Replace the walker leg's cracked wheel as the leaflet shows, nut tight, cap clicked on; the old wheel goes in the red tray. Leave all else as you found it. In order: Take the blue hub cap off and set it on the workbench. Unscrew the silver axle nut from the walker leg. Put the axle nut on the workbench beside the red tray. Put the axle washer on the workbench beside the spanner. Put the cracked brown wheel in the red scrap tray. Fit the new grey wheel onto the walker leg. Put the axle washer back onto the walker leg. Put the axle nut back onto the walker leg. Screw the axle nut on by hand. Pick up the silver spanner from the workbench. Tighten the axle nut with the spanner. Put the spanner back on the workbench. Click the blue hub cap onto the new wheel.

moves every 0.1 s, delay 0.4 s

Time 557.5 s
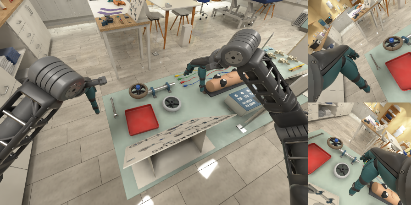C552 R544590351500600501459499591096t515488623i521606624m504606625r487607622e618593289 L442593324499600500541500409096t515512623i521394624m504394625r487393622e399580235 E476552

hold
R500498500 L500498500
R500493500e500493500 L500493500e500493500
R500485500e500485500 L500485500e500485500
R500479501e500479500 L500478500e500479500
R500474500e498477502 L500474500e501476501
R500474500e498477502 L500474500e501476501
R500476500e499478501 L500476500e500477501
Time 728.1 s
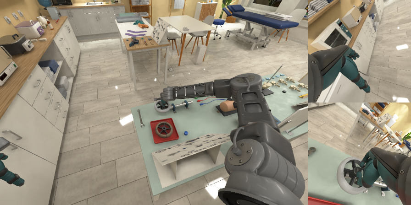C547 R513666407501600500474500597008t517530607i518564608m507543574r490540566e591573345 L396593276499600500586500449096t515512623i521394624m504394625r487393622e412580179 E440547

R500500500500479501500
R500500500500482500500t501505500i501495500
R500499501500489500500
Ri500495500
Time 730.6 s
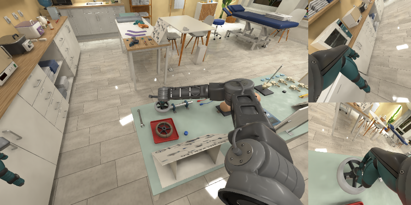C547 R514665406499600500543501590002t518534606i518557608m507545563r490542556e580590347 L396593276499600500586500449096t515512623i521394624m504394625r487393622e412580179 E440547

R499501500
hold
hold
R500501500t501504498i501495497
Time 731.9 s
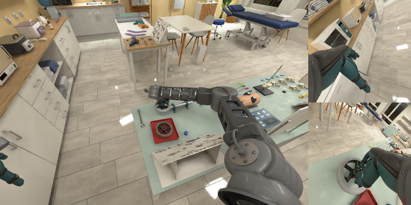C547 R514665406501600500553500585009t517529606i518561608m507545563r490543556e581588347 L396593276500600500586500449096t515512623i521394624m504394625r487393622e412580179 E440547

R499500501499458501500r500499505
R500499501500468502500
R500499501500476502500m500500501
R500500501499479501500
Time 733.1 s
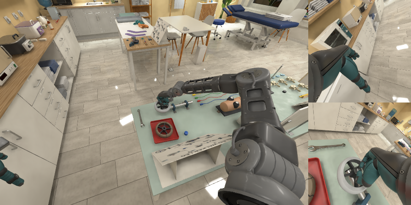C547 R513665407500600500422500562002t517534607i518559608m506543574r490540566e592570344 L396593276499600500586500449096t515512623i521394624m504394625r487393622e412580179 E440547

Rm500500497r500500497
R500500499500501500500t500507497i501492496m500500497r500500497
R501500499500509499500m500500497r500500497
R501500499500517499500m500500497r500500497
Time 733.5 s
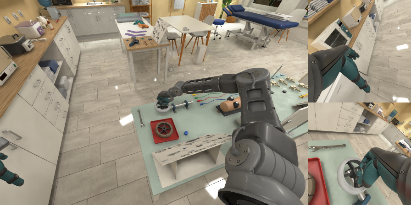C547 R513665407500600500422500562002t518534606i519558608m506544572r490540564e592570344 L396593276499600500586500449096t515512623i521394624m504394625r487393622e412580179 E440547

R501501499500520500500m500500497r500500497
R501501500501521500500
R501500500501521500500m500500497r500501498
R501501499500528499500
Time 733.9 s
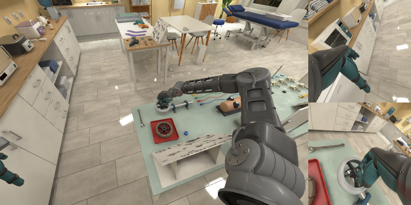C547 R513665407500600500430500571001t517534606i518558608m506544568r490540560e592570344 L396593276499600500586500449096t515512623i521394624m504394625r487393622e412580179 E440547

R501500499500539499500
R501500499501548500500m500501498r500501499
R500500499501553500500
R500500499501556499500e473540506
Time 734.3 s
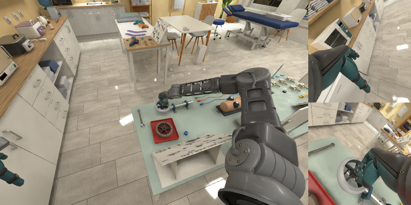C547 R513665407500600499457501590001t517534606i518558608m506544565r490541557e591571344 L396593276499600500586500449096t515512623i521394624m504394625r487393622e412580179 E440547

R500500499500558499500r500501499
R499500499500558499500
R499500499500558499500
R499500499500551499500t501504498i501494497
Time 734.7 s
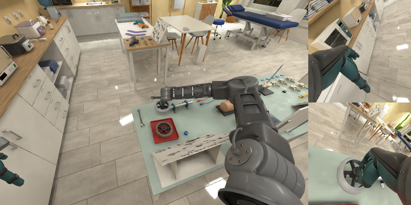C547 R514665406499600500529500596002t517534606i518558608m506545563r490542557e584584346 L396593276499600500586500449096t515512623i521394624m504394625r487393622e412580179 E440547

R499500499500530499500t500501499i500499499
Rt500498500i500501500
Rt500495502i499504500
R500500500499500500500t500495501
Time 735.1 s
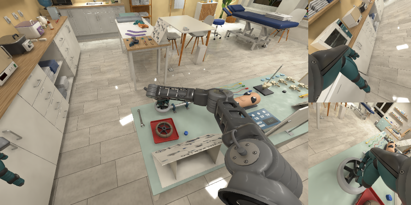C547 R513665406500600500589500545002t517534606i518558608m506545563r490543556e567600347 L396593276499600500586500449096t515512623i521394624m504394625r487393622e412580179 E440547

Rt500498500i499505500m500499503r500499503
Rm500499506r500499505
Rm500500506r500499505
R500501500500493500500m500500506r500499505
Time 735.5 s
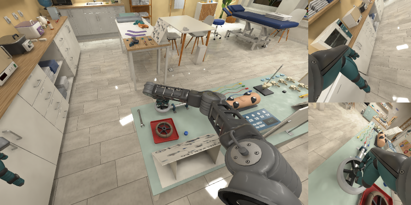C547 R513665406500600500593500537008t517530607i518561608m506545563r490543556e564601347 L396593276499600500586500449096t515512623i521394624m504394625r487393622e412580179 E440547

R500501501500473501500m500500505r500499505
R502500502500453501500i500499499m500500502r500499504
R503500502500444500500m500500502
R501500501500442500500m500500502
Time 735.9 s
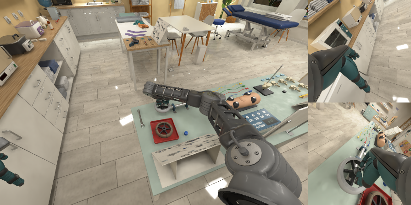C547 R513666406500600500592500540009t517530606i517564608m506544570r490541562e565601347 L396593276499600500586500449096t515512623i521394624m504394625r487393622e412580179 E440547

R499500501499442501500t501501500
R499500501499443501500
R500500501499448501500
R500500501499452501500
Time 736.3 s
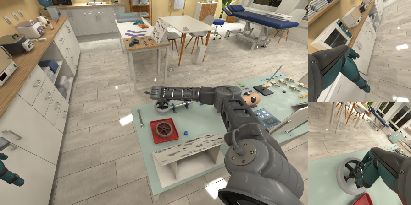C547 R513666406501600500541499591008t517530606i518564608m506543573r490541566e582588347 L396593276499600500586500449096t515512623i521394624m504394625r487393622e412580179 E440547

R500500501499460502500
R500499502500471502500
R500499501500477501500
R500500500499479500500
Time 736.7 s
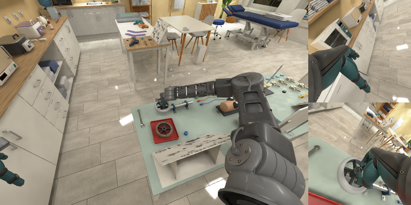C547 R513666406501600500466501594008t518531606i518564607m506543574r490540566e591573345 L396593276499600500586500449096t515512623i521394624m504394625r487393622e412580179 E440547

R499500501499479501500
R499499501500482501500t500504500i501495500
R500500501501489501500
R500500500500496500500t500504500i501495500
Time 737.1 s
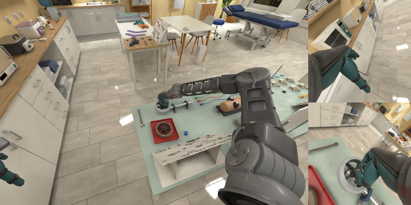C547 R513666407501600500433501575008t518531606i518564607m506543574r490540566e592570344 L396593276499600500586500449096t515512623i521394624m504394625r487393622e412580179 E440547

Rt499498500i500495500
Rt500499499i500499499
Rt500503498i500497498m500500498r500500498
Rt501507496i501495496m500500497r500500497
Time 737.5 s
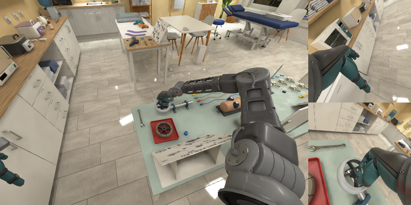C547 R513666407500600500422500562002t518534607i519559608m506543574r490540566e591570344 L396593276499600500586500449096t515512623i521394624m504394625r487393622e412580179 E440547

Ri501494497m500500497
R500500500500502500500t501507497i502492496m500500497r500500497
R501501499500510500500m500500497r500500497
R501501499500517499500m500500497
R500501499500521499500m500500497r500500497
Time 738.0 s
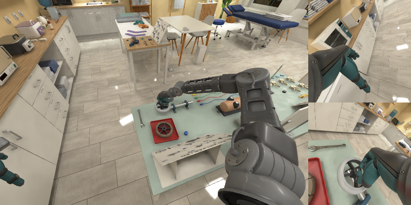C547 R513665407500600500422500562002t518534605i518558607m506544572r490541563e591570344 L396593276499600500586500449096t515512623i521394624m504394625r487393622e412580179 E440547

R500501499501522500500
R500501499501522500500m500500497r500501497
R500501499500529500500
R500500499500541500500
